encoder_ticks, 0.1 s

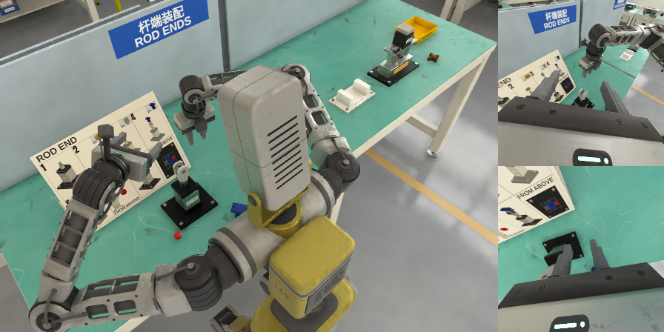R joints 107 24 -91 90 -82 94 72, 477 -75 211, 13 -2 -99, -11 -99 1, 34. L joints 76 58 -18 129 -80 76 13, 360 141 432, 57 -73 -37, -81 -56 -15, 78. Torso joints 351. Base. Camera -299 364 1100, 50 -41 -76, -66 -75 -2
3261,2322,1012,3071,1114,3117,2871,34,2914,2713,1845,3516,1141,2914,2194,78,351,0,0,2048

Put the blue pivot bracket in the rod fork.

3244,2390,993,3080,1061,3089,2826,34,2971,2626,1715,3466,1059,2960,2214,78,351,0,0,2048
